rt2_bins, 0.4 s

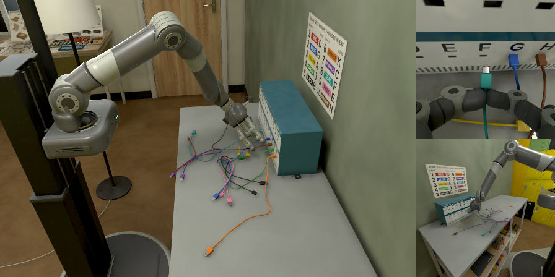R 729 228 77, 66 -13 -74, -11 -99 7, 0, tips 0 -11 159, 30 105 172, 0 9 162, -30 92 177. Base. Camera 510 -1015 893, 0 83 -55, 100 -4 -5

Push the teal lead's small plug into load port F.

0 130 128 127 128 128 128 255 128 126 129 128 126 129 128 131 130 128 129 127 128 128 128
